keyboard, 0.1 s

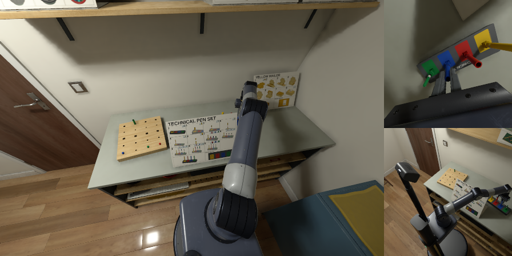R 357 658 702, 1 100 1, -99 1 13, 13. Base. Head -9 49. Camera 1598, 0 76 65, 100 0 0

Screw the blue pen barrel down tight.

> z10
